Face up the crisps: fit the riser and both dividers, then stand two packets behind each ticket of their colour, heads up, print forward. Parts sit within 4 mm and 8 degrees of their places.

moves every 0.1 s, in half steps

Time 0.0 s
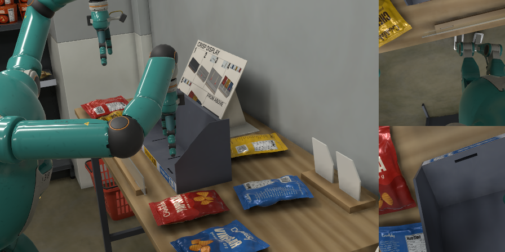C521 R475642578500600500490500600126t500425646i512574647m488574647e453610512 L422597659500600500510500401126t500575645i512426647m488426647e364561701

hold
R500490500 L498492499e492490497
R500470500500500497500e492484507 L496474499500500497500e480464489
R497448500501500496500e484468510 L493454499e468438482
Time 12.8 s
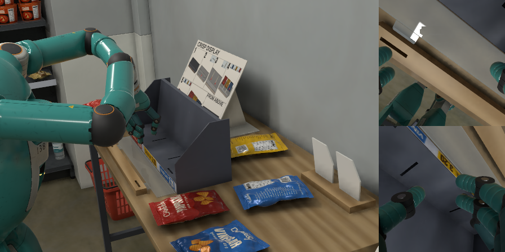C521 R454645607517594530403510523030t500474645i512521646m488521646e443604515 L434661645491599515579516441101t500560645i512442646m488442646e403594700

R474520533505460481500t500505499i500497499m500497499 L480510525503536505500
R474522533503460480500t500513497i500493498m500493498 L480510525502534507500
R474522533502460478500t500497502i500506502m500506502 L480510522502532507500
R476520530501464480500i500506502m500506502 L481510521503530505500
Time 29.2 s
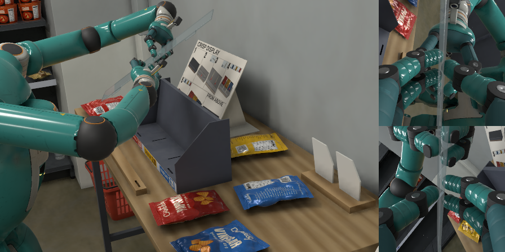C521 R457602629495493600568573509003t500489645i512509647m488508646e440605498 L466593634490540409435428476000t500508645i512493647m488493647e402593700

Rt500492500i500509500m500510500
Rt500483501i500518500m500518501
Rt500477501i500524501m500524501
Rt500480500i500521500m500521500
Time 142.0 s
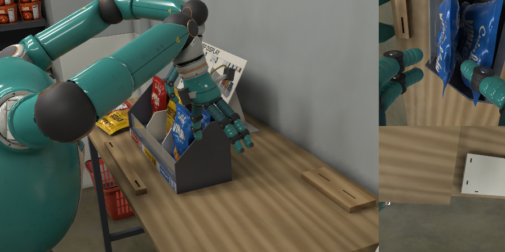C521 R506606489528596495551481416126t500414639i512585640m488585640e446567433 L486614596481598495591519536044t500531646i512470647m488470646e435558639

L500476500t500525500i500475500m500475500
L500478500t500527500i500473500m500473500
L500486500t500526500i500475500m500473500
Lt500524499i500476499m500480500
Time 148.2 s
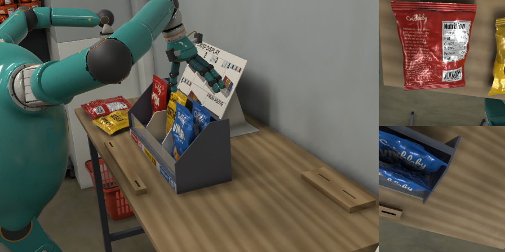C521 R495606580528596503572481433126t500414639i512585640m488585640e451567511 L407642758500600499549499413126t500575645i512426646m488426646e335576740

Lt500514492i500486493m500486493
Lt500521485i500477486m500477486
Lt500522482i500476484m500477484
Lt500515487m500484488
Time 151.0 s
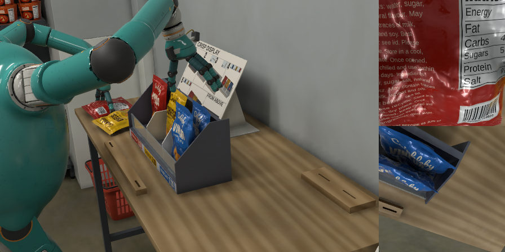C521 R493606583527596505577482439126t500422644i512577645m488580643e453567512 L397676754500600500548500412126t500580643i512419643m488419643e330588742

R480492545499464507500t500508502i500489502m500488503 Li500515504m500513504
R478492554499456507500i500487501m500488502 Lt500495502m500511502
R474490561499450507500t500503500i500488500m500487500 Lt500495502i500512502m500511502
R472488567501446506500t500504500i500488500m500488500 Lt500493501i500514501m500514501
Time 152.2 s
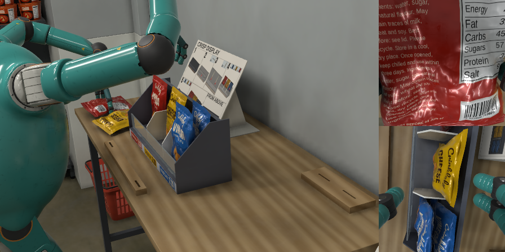C521 R473598628495595530582487556070t500453646i512539647m488541647e472572541 L397671754500600500548500412103t500564647i512444648m488443648e330586742

R467488571518442496500t500500499i500499500m500499500 L502436497498502499500t500492501m500506501
R469490572519444495500t500501500i500496500m500496500 L510428485494512495500t500492500i500506500m500506500
R469490572521444493500t500503500i500499500m500499500 L522420469487528490500t500491500i500507500m500507500
R469488572522444492500t500505500 L535424449480548484500t500491500i500507500m500508500
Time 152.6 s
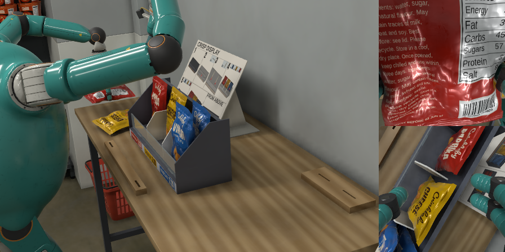C521 R465595644484591539551474582064t500457646i512537647m488538647e476575553 L401655749505600494534492406095t500560647i512447647m488447647e327581741

R469488572522444492500t500505500 L550428430475564477500t500493500m500506500
R469490572525444491500t500502500i500499500m500498500 L556430422474572469500t500495500i500505500m500504500
R469490572527446488500t500505499i500496499m500495499 L558432421475572465500e516496500
R469490572528448487500t500501500i500501500m500500499e503516554 L556434419478570460500t500496500i500504500
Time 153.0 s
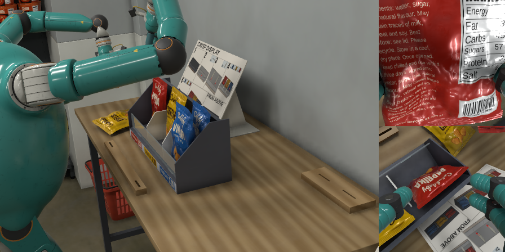C521 R458593660473585546512456589057t500461645i512536646m488535646e478579567 L414640732519593469479473406093t500559646i512449647m488449647e329580741

R469488572530450488500m500502500 L556432419479568455500
R467488571531452486500t500499500 L552434424482562452500t500496500i500503500m500502500
R467490574532452485500i500501500 L551438429484556452500
R469492572532454485500 L544448438489546456500t500496500
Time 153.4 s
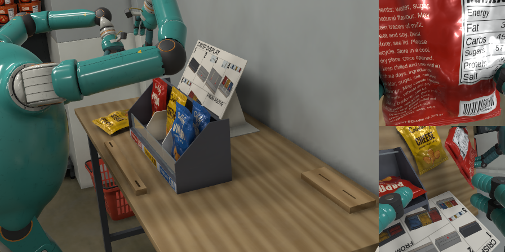C521 R451590676463576553476437574060t500461645i512538647m488538647e478583580 L426626715531580448432480429095t500560645i512449647m488449647e333582741

R468496569532456485500 L537456447491538460500
R466516565524470489500 L527468460494528469500
R463538560513484493500 L521476473495520478500
R465550551507494498500 L511488486497510488500
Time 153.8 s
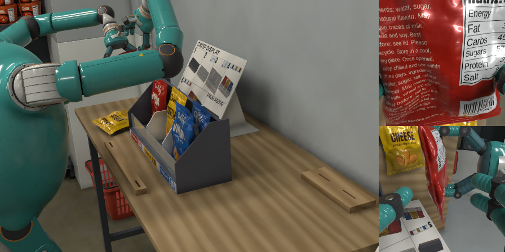C521 R443595690458571556458430557060t500461645i512538647m488538647e475589591 L431619707536571439417494444095t500561645i512449647m488449647e337585741

R469550542503498500500e492520527 L504496495
R476544534
R479534527
R488522516
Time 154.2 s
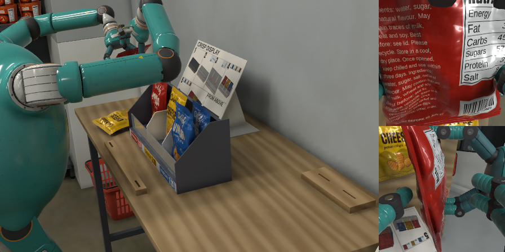C521 R438604696458571556458429557060t500461645i512538647m488538647e473593597 L432619707536571439417495444095t500561645i512449647m488449647e337586741

hold
hold
hold
Li500502500
hold
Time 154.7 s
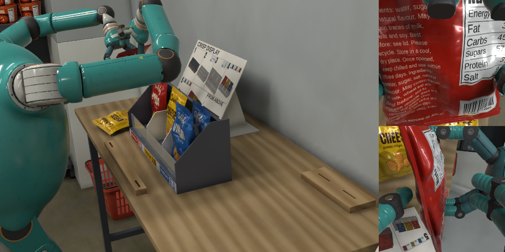C521 R438604697458571557458429557060t500461645i512538647m488538647e473594597 L432619707536571439417495444095t500561645i512449647m488449647e337586741

hold
Li500503500
hold
hold
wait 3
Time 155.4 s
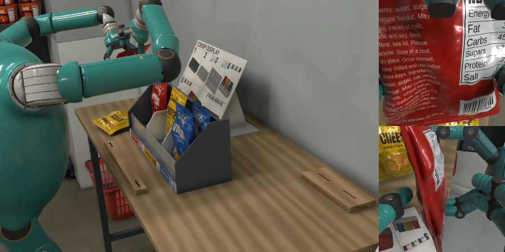C521 R438604697458571557458429557060t500461645i512538647m488538647e473594597 L432619707536571439417495444095t500561645i512448646m488449647e337586741

hold
hold
hold
hold
hold
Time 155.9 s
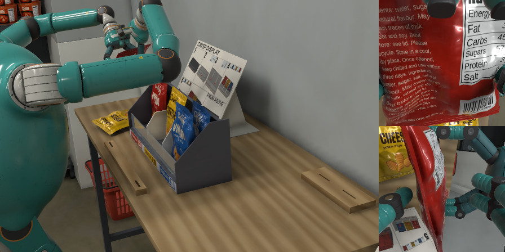C521 R438604697458571557458429557060t500461645i512538647m488538647e473594597 L432619707536571439417495444095t500561645i512448646m488449647e337586741

R501502498501496498500t500505500i500495500m500495500
R504502498501492496500t500512500i500488500m500488500
R505502497501492496500t500512500i500488500m500488500
R504502498502494497500t500512500i500488500m500488500
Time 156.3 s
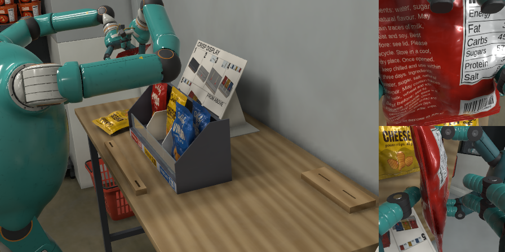C521 R438604696457571555453430554039t500471645i512528647m488528647e473594597 L432619707536571439417495444095t500561645i512448646m488449647e337586741

R503502500501496498500t500512500i500488500m500488500
Rt500512500i500488500m500488500
Rt500512500i500488500m500488500
Rt500504499i500496499m500496499
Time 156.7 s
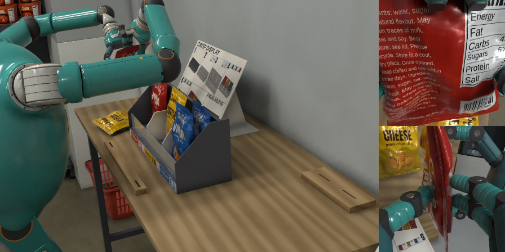C521 R439604696456571555452430553015t500483646i512515647m488516647e473594597 L432619707536571439417495444095t500561645i512448646m488449647e337586741

Rt500510496i500492497m500492497
Rt500516493i500488495m500488495
Rm500488496
hold
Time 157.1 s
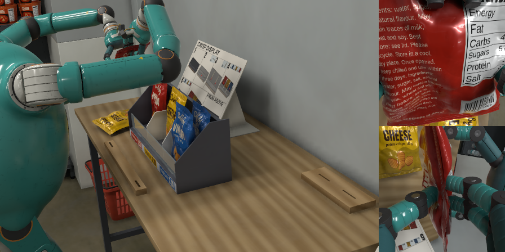C521 R438604696456571555452430553003t500489644i512509645m488511645e473594597 L432619707536571439417495444095t500561645i512448646m488449647e337586741

hold
L492486514t500496501m500502500
L482468529t500502501i500495501m500495500e486480499
R500496497497502500500i500494498 L474452546t500515498i500480498m500479498e478470498
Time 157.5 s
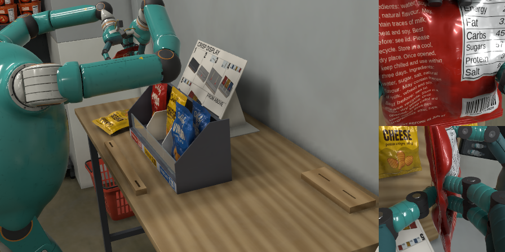C521 R438604696457571555453430553002t500490644i512508645m488510645e473594597 L429614711536571439417495445103t500565645i512445647m488446647e335584741

R498494493494506501500m500492497 L467446555501494506500t500521495i500470494m500469494e476472499
R497492488489510501500 L452458554501474524500t500519494i500472493m500472493e464468497
R494486482483514502500i500494498 L441476545502452542500i500484494m500483494e454460494
R489476476478522503500 L436488539504438549500t500504498i500494497m500494497
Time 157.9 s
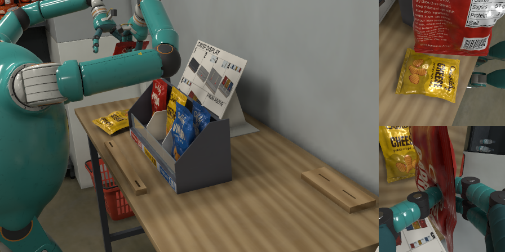C521 R438602694459575552457434562000t500492643i512508645m488510645e473590597 L420607721535577446431482430126t500585640i512416641m488416641e327576740

R488476470470530502500 L436498536504432549500t500502499i500499499
R486468463466536501500 L437498534505430545500
R482466458462542500500 L437500534508428542500
R480470454457550499500 L437500534509426537500
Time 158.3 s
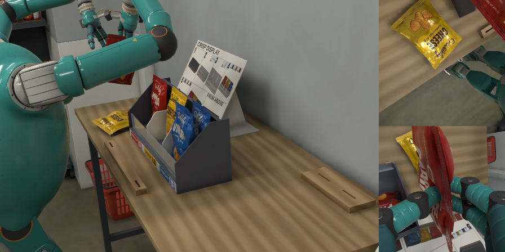C521 R434595685473588539481455587000t500491643i512507645m488509645e472578598 L404607730529590469491470405126t500587639i512415640m488415640e316570738

R479478450458556498500t500509497 L436500536510422533500
R479496450461558495500 L436498536510420529500
R480512451462556493500m500492497e481452505 L440498534513420523500
R482530455466554491500i500494498 L440500534512420517500
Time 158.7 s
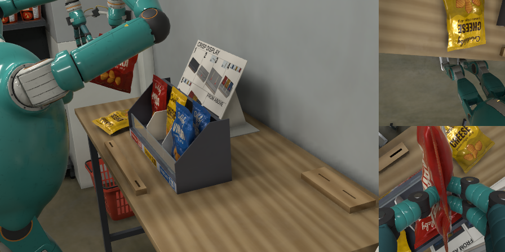C521 R430596673489597520520482596000t500492644i512507645m488509645e468566599 L390606738523597491551481416126t500587639i512415640m488415640e306567735

R484540459472548490500t500508497i500495499m500493498 L440500534513420513500
R486550466476542491500t500506498i500496499m500494499 L437502534515418510500
R488546473482536491500t500505498i500497499m500495499 L440498534516420505500
R491540480486528492500t500504499i500498500m500496499 L445498531516428500500
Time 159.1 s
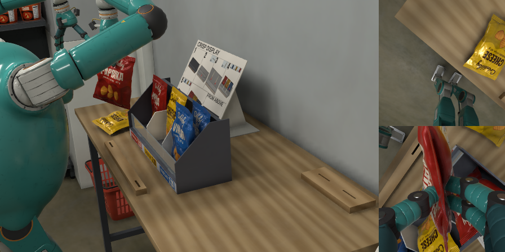C521 R428606666500600506547495588000t500491645i512507645m488509646e466564601 L376606745516598513591491459126t500587639i512415640m488415640e296566731

R492530484491520493500t500503499i500499500m500497499 L452500526514436498500
R496520489494512495500t500502499i500500501m500498499 L462502519512450497500
R498510493497508498500t500502499m500498500 L476502514508466496500
R500506497i500499500 L488500508504482498500
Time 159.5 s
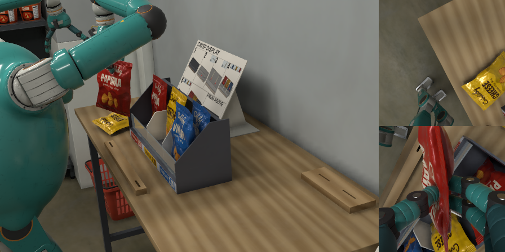C521 R427610664504600502555497584003t500489645i512509647m488510647e465564602 L369607749511596525599491490126t500587639i512415640m488415640e290566728

Rt500502499i500499499m500498500
L500500500
Rm500498499
Rt500502500
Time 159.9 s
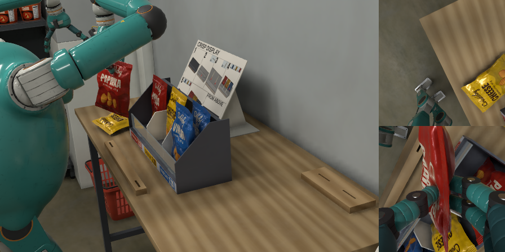C521 R427610664504600502554497584004t500489645i512510647m488510647e465564602 L369607750511596526599491491126t500587639i512415640m488415640e290566728

hold
Ri500499500m500499500
Rt500502499
hold
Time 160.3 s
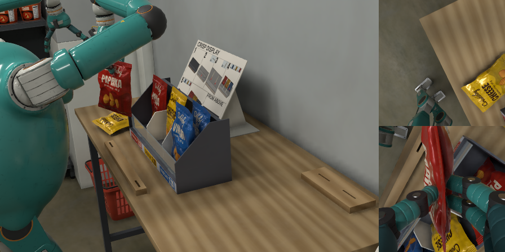C521 R427610664504600502554497584005t500489646i512510647m488510647e466564602 L369607750511596526599491491126t500587639i512415640m488415640e290566728

hold
hold
hold
hold
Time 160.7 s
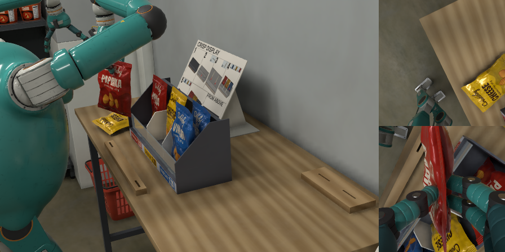C521 R427610664504600502554497584005t500488646i512510647m488510647e466564602 L369607750511596526599491491126t500587639i512415640m488415640e290566728

hold
hold
hold
hold
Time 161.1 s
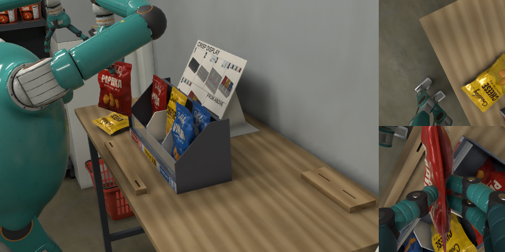C521 R427610664504600502554497584005t500489646i512510647m488510647e466564602 L369607750511596526599491491126t500587639i512415640m488415640e290566728

hold
hold
hold
hold
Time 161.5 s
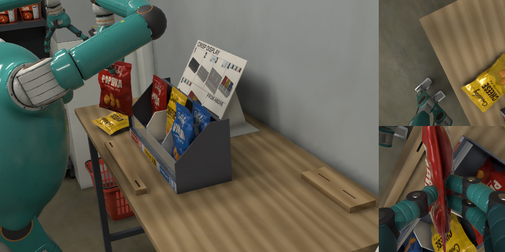C521 R427610664504600502554497584005t500489646i512510647m488510647e466564602 L369607750511596526599491491126t500587639i512415640m488415640e290566728

hold
hold
hold
R506500499498500499500
R516500500500502497500
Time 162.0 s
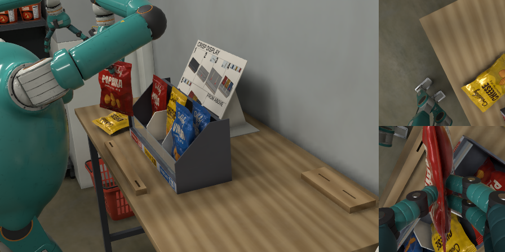C521 R427610664504600501554497584005t500489646i512510647m488510647e466564602 L369607750511596526599491491126t500587639i512415640m488415640e290566728

R526502500501504496500
R534504502500506497500
R546504503500508497500
R556504503500510497500
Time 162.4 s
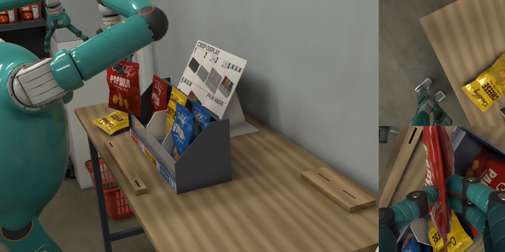C521 R435611664507600501558495581005t500489646i512510647m488510647e467565600 L369607750511596526599491491126t500587639i512415640m488415640e290566728

R559506503498514499500
R557506505497516500500
R551506507500520500500
R542508508500526500500
